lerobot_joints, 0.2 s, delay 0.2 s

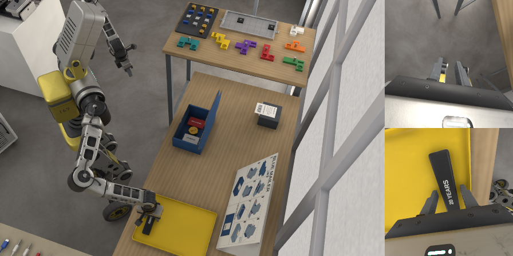R joints 94 128 -125 96 -97 59 -73, 84 -602 21, 0 0 -100, -70 72 0, 53. L joints 110 43 -110 137 -94 75 -87, 322 133 202, 18 0 -98, 1 -100 0, 30. Torso joints 452. Base. Camera -71 -1172 1579, 30 48 -82, 87 -50 3
{"right_j1.pos": 94.4, "right_j2.pos": 128.3, "right_j3.pos": -125.1, "right_j4.pos": 96.5, "right_j5.pos": -97.3, "right_j6.pos": 59.2, "right_j7.pos": -73.0, "right_grip.pos": 48, "left_j1.pos": 110.5, "left_j2.pos": 43.4, "left_j3.pos": -110.3, "left_j4.pos": 137.1, "left_j5.pos": -94.5, "left_j6.pos": 75.4, "left_j7.pos": -86.5, "left_grip.pos": 27, "t1.pos": 451.7, "forward.pos": 0.0, "left.pos": 0.0, "turn_left.pos": 0.0}

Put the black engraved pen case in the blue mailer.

{"right_j1.pos": 94.4, "right_j2.pos": 128.2, "right_j3.pos": -125.1, "right_j4.pos": 96.5, "right_j5.pos": -97.3, "right_j6.pos": 59.2, "right_j7.pos": -73.0, "right_grip.pos": 23, "left_j1.pos": 110.5, "left_j2.pos": 43.4, "left_j3.pos": -110.3, "left_j4.pos": 137.1, "left_j5.pos": -94.5, "left_j6.pos": 75.4, "left_j7.pos": -86.5, "left_grip.pos": 27, "t1.pos": 451.6, "forward.pos": 0.2, "left.pos": 0.1, "turn_left.pos": 0.0}
